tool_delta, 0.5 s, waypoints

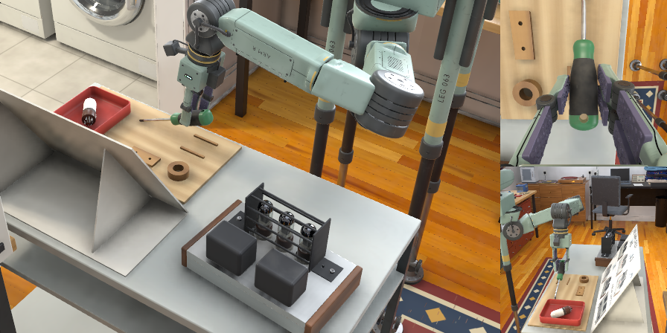R -77 945 1267, -15 98 9, 53 0 85, 32. Base. Camera 1037, 3 65 76, 100 -4 0

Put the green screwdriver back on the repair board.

R474500549500496500499 B500500500
